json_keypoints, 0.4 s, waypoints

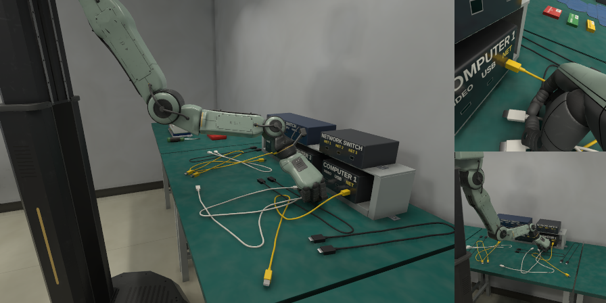R 718 -113 812, 30 20 -93, 31 -95 -10, 0, tips 20 47 127, 25 64 130, 8 54 76, -13 52 67. Base. Camera 392 -838 1211, 6 95 -30, 100 -7 -2
{"arm": {"points": [681.7, -136.9, 923.9, 714.4, -103.9, 812.8, 720.6, -122.8, 810.8], "thumb": [20.5, 47.2, 127.4], "index": [25.0, 64.1, 130.4], "middle": [8.2, 54.3, 75.6], "ring": [-13.4, 52.0, 67.2]}, "base": [0.0, 0.0, 0.000]}

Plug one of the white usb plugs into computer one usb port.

{"arm": {"points": [680.9, -137.2, 927.9, 713.5, -104.2, 816.7, 719.7, -123.1, 814.7], "thumb": [23.5, 57.8, 122.0], "index": [27.1, 53.4, 124.1], "middle": [8.2, 54.4, 75.7], "ring": [-13.4, 52.1, 67.1]}, "base": [0.1, 0.0, 0.000]}
